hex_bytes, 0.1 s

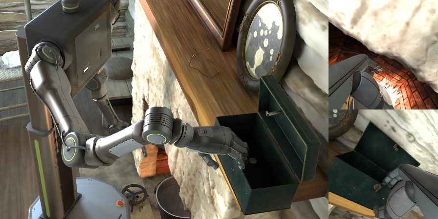R 232 888 885, 45 89 3, 89 -45 8, 49, tips 18 22 148, 25 89 149, 5 89 149, -15 90 145, -33 92 130. L 67 1727 1774, 58 36 -73, -79 0 -62, 114, tips 18 13 147, 25 -124 148, 5 -124 149, -15 -125 145, -33 -123 122. Camera 2388, 4 63 78, 100 -7 0

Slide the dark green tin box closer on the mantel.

8058287CD8008008009128008008008008008008008008008007F4804800800800800800800800800800000800800800800800800800800800800800800800800800
